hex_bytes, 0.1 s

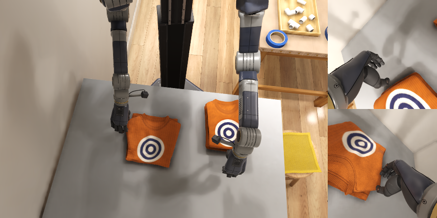R -189 1077 375, 0 100 0, -16 0 -99, 35, tips 15 22 124, 21 72 125, 4 72 125, -13 72 122, -28 74 109. L 254 1034 192, 5 95 32, 18 -32 93, 46, tips 15 -17 124, 21 -77 126, 4 -78 125, -12 -78 122, -27 -79 109. Base. Camera 1890, -1 92 39, 100 1 0

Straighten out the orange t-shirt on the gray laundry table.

7FA80080E800800815A2C8008008008008008008008008008008008008008008008AD82179A83A7DF88A835800800800800800800800800800800800800800800800800800800
